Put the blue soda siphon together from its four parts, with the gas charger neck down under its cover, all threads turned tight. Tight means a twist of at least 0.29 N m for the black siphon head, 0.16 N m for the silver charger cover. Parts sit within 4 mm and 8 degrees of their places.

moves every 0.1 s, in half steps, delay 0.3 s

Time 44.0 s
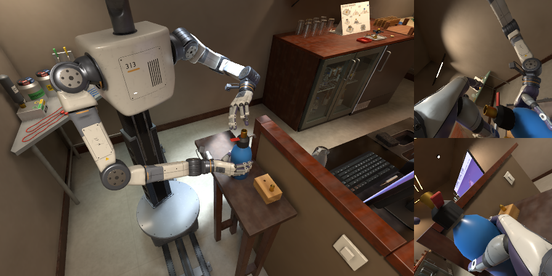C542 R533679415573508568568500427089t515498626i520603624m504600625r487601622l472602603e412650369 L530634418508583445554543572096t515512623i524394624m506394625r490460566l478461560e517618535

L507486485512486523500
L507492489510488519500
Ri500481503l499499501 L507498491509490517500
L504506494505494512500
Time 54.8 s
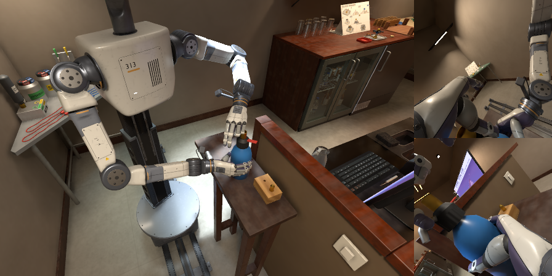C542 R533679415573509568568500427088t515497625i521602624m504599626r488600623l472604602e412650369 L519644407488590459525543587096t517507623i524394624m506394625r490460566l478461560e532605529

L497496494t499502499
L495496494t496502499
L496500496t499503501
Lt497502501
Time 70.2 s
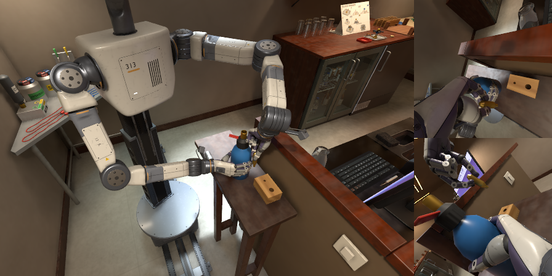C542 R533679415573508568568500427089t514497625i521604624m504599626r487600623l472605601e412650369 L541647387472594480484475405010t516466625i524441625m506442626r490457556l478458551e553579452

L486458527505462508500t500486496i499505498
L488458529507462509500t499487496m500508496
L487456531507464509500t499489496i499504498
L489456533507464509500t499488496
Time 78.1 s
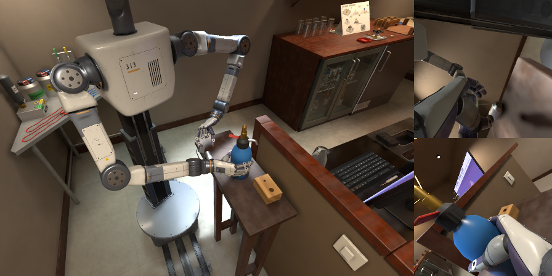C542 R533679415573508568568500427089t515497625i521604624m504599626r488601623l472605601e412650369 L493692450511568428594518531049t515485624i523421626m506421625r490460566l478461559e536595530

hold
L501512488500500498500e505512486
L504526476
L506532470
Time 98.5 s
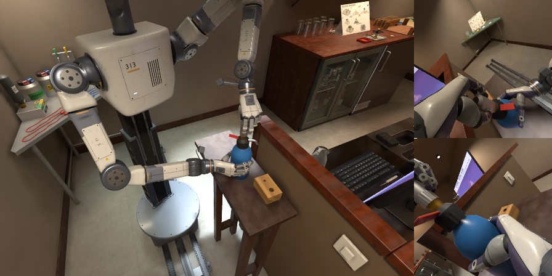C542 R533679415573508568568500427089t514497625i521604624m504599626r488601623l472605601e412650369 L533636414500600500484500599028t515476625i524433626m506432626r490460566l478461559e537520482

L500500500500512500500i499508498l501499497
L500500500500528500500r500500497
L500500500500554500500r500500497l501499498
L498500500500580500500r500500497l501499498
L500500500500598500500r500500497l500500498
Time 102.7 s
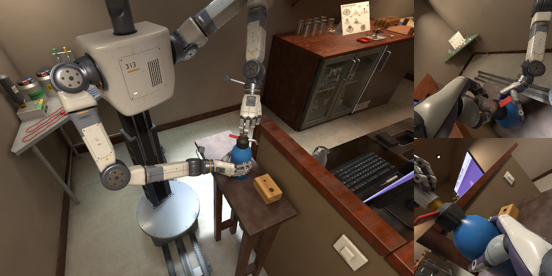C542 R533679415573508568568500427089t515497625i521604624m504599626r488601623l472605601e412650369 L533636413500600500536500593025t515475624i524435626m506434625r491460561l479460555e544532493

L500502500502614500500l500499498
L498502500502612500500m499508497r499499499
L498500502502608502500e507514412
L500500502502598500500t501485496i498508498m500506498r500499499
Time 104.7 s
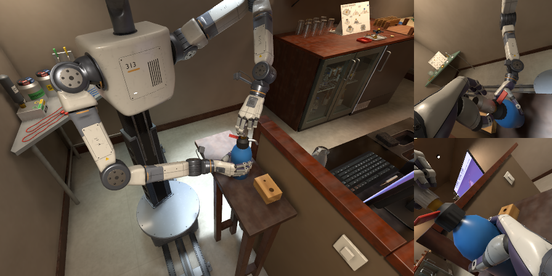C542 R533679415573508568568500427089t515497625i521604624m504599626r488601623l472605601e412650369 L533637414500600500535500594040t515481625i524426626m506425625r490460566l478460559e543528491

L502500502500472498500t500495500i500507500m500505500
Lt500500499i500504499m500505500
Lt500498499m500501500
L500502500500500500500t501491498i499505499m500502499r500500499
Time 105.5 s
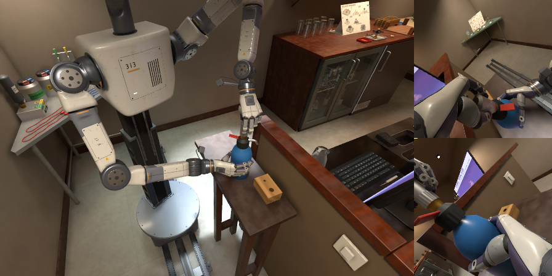C542 R533679415573508568568500427089t515497625i521604624m504599626r488601623l472605601e412650369 L533637413500600500484500599026t515475624i524434626m506433625r490460565l478460559e537520482

L500500500500554500500i499508498l501500498
L500500500500580500500t501487497r500500497l500500498
L500502500500600500500l500500498
L500502500500608500500t500485496r500499497l500500498
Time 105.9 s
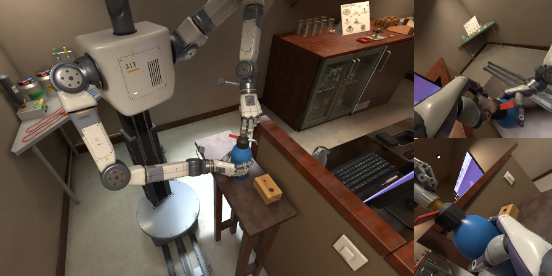C542 R533679415573508568568500427089t515497625i521604624m504599626r488601623l472605601e412650369 L533637413500600500502500600025t516474624i524434626m506434625r490460561l479460555e539523486

L500500502500612500500t501483496i498509498m500506498l500499498
L500500500502612500500t501481495i498510497r500499498l500499498
L500502500502612500500i498511497m500507498r500499498
L498502500502612500500m500508497l500499499e519526419
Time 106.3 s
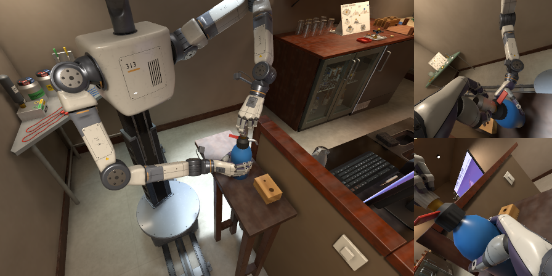C542 R533679415573508568568500427089t515497625i521604624m504599626r488601623l472605601e412650369 L533637414501600500568500573025t515474624i524434626m506434625r490459558l479460553e548538493

L498502502500610502500r499499499
L500502502502604500500
L500500502502588500500t500490498i499506499m500504499r500499500
L498500500502566500500t501500500i500499500m500500501r501500500
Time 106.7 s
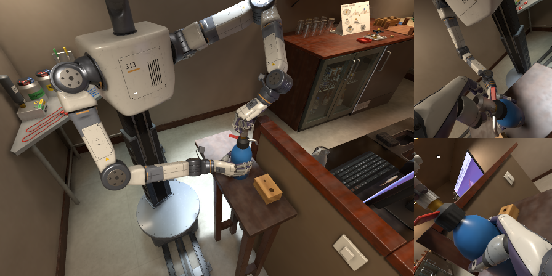C542 R533679415573508568568500427089t515497625i521604624m504599626r488601623l472605601e412650369 L533637414500600499600500504025t515474624i524434626m506434625r490458556l478458551e552544478

Lt500502500i500498500m500498500
L500502502500490500500t500504500i500496500m500496500
L500502502500452500500t499509499i500488499m500489499r500501502l500501502e507504541
L500500500500420500500t499510500m500490500r500503503l500501503
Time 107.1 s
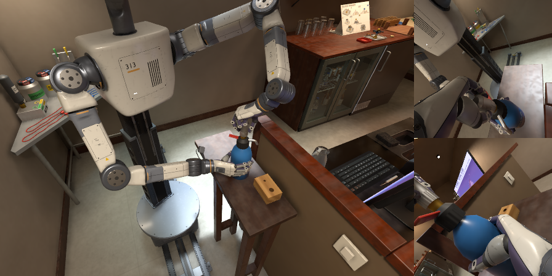C542 R533679415573508568568500427089t515497625i521604624m504599626r488601623l472605601e412650369 L533637414500600500591500458028t516476625i524433626m506433626r491458556l478458551e551544467

L500500500500400500500t499505500i500494500m500494500r499501506l500501503
L500500500500390500500l501502505
L500498500498388500500t500498500i500501500r500500503l500501503e488490597
L500498500498388500500r500500502l500500503
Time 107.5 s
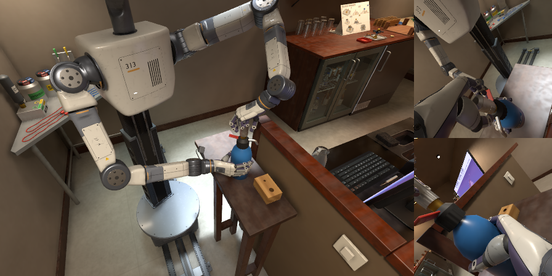C542 R533679415573508568568500427089t515497625i521604624m504599626r488601623l472605601e412650369 L533637414500600500600500505048t515485624i524422625m506423625r491460560l478459554e552544477

L500500500498386500500t500499500r500500502l500500502
L500500498498388500500r500500502
L500498498500392500500t500495500i500505500m500505500r500500502l501501502
L500498498500398500500
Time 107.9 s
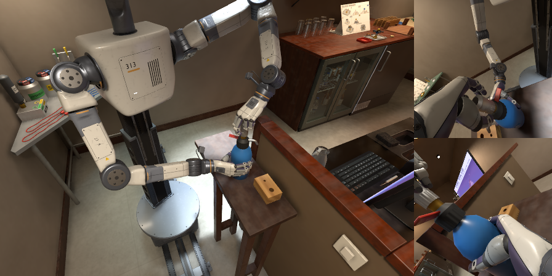C542 R533679415573508568568500427089t515497625i521604624m504599626r488601623l472605601e412650369 L533637414500600500574500567046t515484624i524423625m506423625r490460563l478460558e550541491

L502500500500412500500t500495500i500505500m500505500
L502500502500432498500t500496500i500505500m500505500
L504500502500458498500t500496500i500505500m500505500
Lt500496500i500505500m500505500
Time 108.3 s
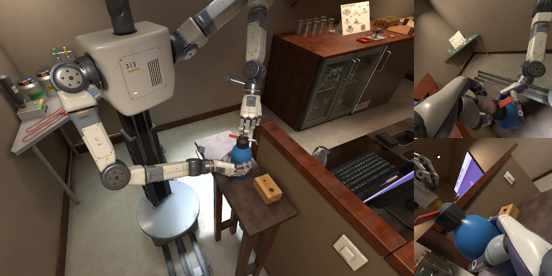C542 R533679415573508568568500427089t515497625i521604624m504599626r488601623l472605601e412650369 L533637413499600500503500600036t515479624i524428625m506428625r490460566l479461560e540523486

Lt500495500i500505500m500505500
Lt500500499i499500500m500505500
Lt500495499i499502499m500502499
L500502500500504500500t501488497i499506498m500504498r500499498l500499498
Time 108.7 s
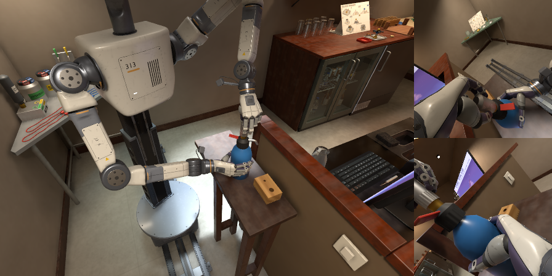C542 R533679415573508568568500427089t515497625i521604624m504599626r488601623l472605601e412650369 L533637414500600500484500599027t515476625i524433626m506434626r490460566l479461560e537519481

L498502500500518500500t501483496i499508498m500506497r500500497l501500497
L500500500500540500500r500500497l501500497
L498500500500568500500t501484496i499508498m500507498r500500497l501500497
L498500500500590500500t501483496r500500497
L500500500500604500500t501482495i499508498m499507497r500500497l500500498
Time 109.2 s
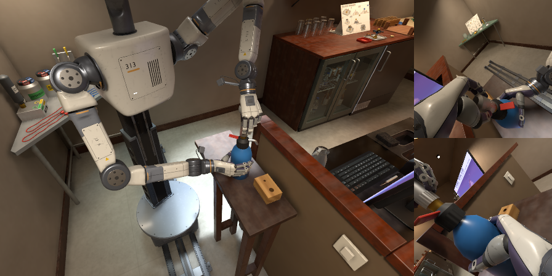C542 R533679415573508568568500427089t515497625i521604624m504599626r488601623l472605601e412650369 L533637414500600500497500600025t515474624i523434625m506434625r490460563l479461557e539522485

L500502502500610500500t501481495i499508498r500500497l500500498
L500502502500612500500m500507497l500500498
L500500500502612500500r500499498l500499498
L498500500502612502500
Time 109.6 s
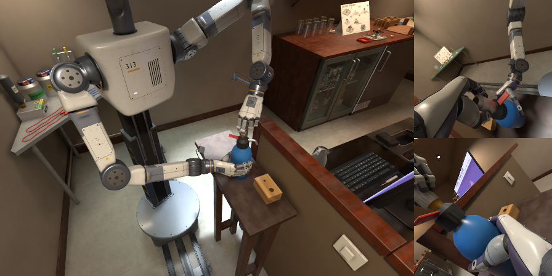C542 R533679415573508568568500427089t515497625i521604624m504599626r488601623l472605601e412650369 L533637414501600500553500585025t515474624i524434625m506434625r490460560l479461555e545533493

L498502500502612502500
L498502502502606500500i499509498r499499499l500499499
L498500502502598500500t501486496i499507498m500506498
L498500502502578500500t500495499i500502499m500502499r500500499e497504438
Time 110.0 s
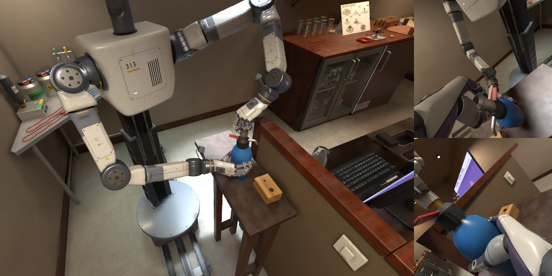C542 R533679415573508568568500427089t515497625i521604624m504599626r488601623l472605601e412650369 L533637414500600499599500513025t515474624i524434625m506434625r491459558l479460552e552544480

L500502502500552500500t500501500i500499500m500499500r501501501l500501501
L500500502500510500500t500503500i500496500m500496500
L500500502500470500500t500504500i500495500m500495500
L500500500500434500500t500509500i500490500m500490500r499500503l501501503
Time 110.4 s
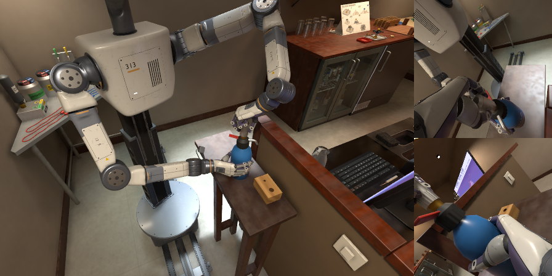C542 R533679415573508568568500427089t515497625i521603624m504599626r488601623l472605601e412650369 L533637414500600500591500459027t516475624i524433625m506434625r490459557l478459552e551545467

L500500500500410500500r499501504l501501504
L500500500500396500500t500504500i500496500l500500502
L500500500500388500500r500500502l500500502e492494596
L500500500498386500500r500500502l500500502
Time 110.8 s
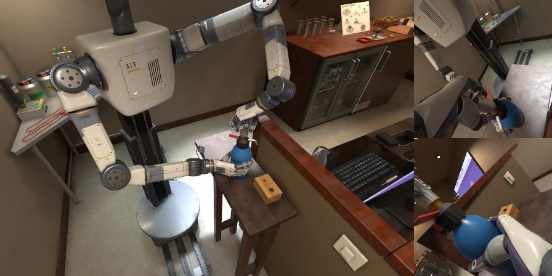C542 R533679415573508568568500427089t515497625i521604624m504599626r488601623l472605601e412650369 L533637414500600500600500495044t515483624i524424625m506424625r490460560l479461555e552544475

L500498498498386500500r500500502
L500498498498388500500r500500502l500500502
L498498498498390500500t500495500i500505500m500504500r500499503l500500502
L498500498498396500500
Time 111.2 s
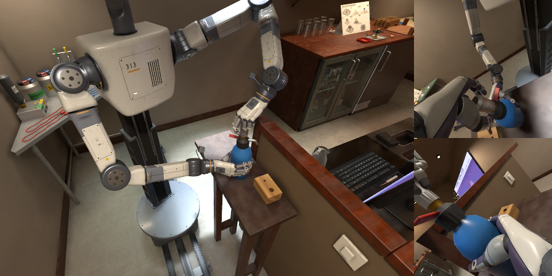C542 R533679415573508568568500427089t515497625i521604624m504599626r488601623l472605601e411650369 L533637414500600500580499560046t515484624i524423625m506422625r490460563l479461557e550543489

L500500500500404500500t500495500i500505500m500504500r500500501
L504500500500424500500t500496500i500504500m500504500
L504500502500444498500t499496500i500504500m500504500
L502500502500470498500t499496500i500504500m500504500
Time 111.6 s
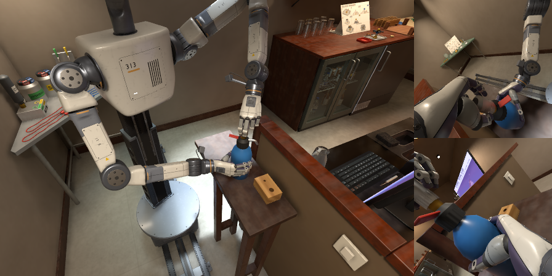C542 R533679415573508568568500427089t515497625i521604624m504599626r488601623l472605601e412650369 L533637413500600500518500598038t515480624i524427625m506426625r490460566l478461559e543529491

Lt500495500i500504500m500504500
Lt500495500i500505500m500504500
Lt500500499i499500500m500504501
Lt500496499i499502500m500501500
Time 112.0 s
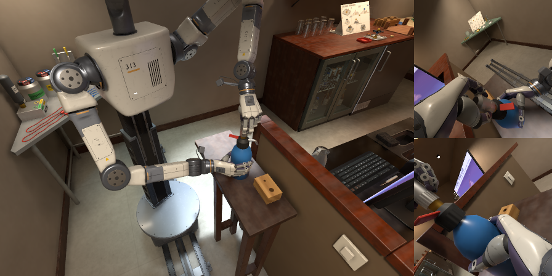C542 R533679415573508568568500427089t515497625i521604624m504599626r488601623l472605601e412650369 L533637414500600500484500599028t515475625i524432625m506431625r490460566l478461559e537519481

L500502500500512500500t501488497i499505498m500503498r500500498l501500498
L500502500500528500500t502481496i499509498m500506497r500500497
L500500498500554500500t501485496i499507498m500505498r500500497l501499497
L498500498500580500500t501486497r500500497
L500502498500600500500t501486496r500500497l501500498
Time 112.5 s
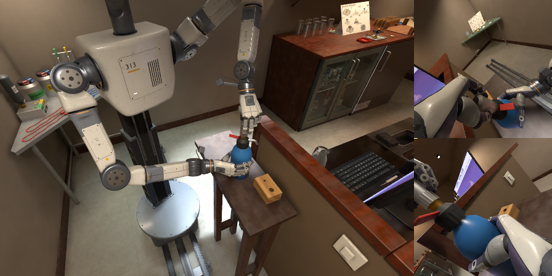C542 R533679415573508568568500427089t515497625i521604624m504599626r488601623l472605601e412650369 L533637414500600500487500599026t515475624i524433626m506433625r490460565l479461559e537520482

L502502502500606500500t501484496i499508498m500506498r500500497l500500498
L502502502500610500500t501482495r500500497l500500498
L500500500500612500500t501481495i499509498m500507498l500500498
L498500498502614500500r500499497l500499498
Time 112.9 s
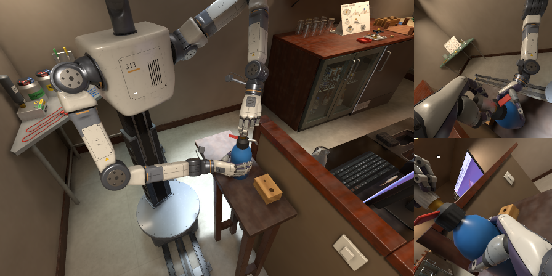C542 R533679415573508568568500427089t515497625i521604624m504599626r488601623l472605601e411650369 L533637413501600500544500590025t515474624i524434625m506433625r490460561l479460555e546536494

L498500500502612500500l500499498
L498502500502612502500
L498502500502606502500
L498500500502588500500t500491498i499505499m500504499e498504426
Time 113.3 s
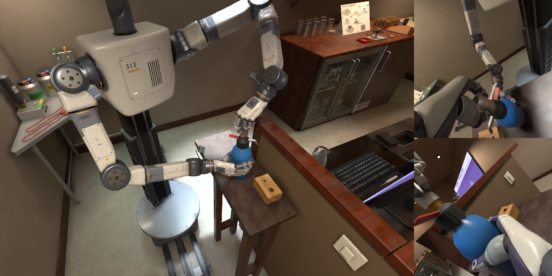C542 R533679415573508568568500427089t515497625i521604624m504599626r488601623l472605601e411650369 L533637414501600499591499542025t516473624i524433626m506433625r490460558l479460553e551543488

L498500502500566500500t500499500i500499500m500499500
Lt500502500i500498500m500498500
L498502502500490500500t500504500i500496500m500496500
L498502500502452498500t499509500i500490500m500489500r500500502l500500502
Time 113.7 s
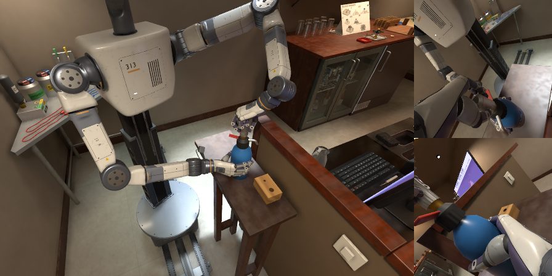C542 R533679415573508568568500427089t515497625i521603624m504599626r488601623l472605601e412650369 L533637414500600500594500466025t516474625i524433626m506433625r490459557l479459552e552545468

L500500500500420500500t499510499m500492500r500500504l501502503
L500500500500402500500t500506500r500501503l500501505
L500500500500392500500t500501500m500499500r500500505l500501503e496494594
L500500500500386500500
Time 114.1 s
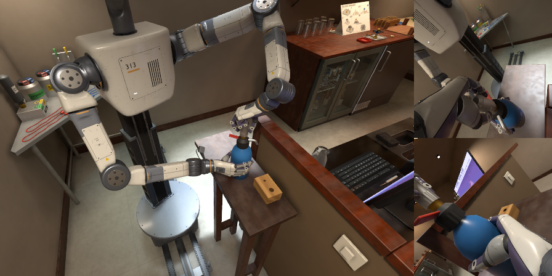C542 R533679415573508568568500427089t515497625i521604624m504599626r488601623l472605601e412650369 L533637414500600500598500478041t515481625i524426626m506425625r490459558l478459553e552545473

L500498500498386500500r499499503l500500502
L500498498498386500500r500500502
L498498498498388500500r500500502
L498500498498392500500t500495500i500506500m500505500l501500502
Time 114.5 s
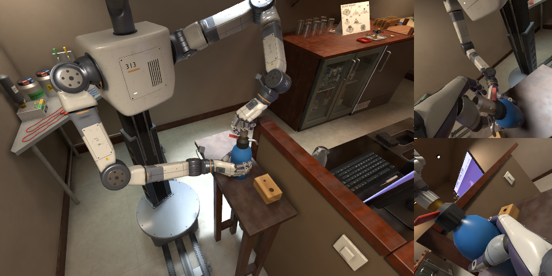C542 R533679415573508568568500427089t515497625i521604624m504599626r488601623l472605601e412650369 L533637414501600501591499542047t515484625i524422626m506423625r491460563l478461557e551543487

L500500498498396500500
L502500500500412500500t500495500i500506500m500505500
L504500502500434498500t500495500i500506500m500505500
L504500502500458498500t500495500i500506500m500505500
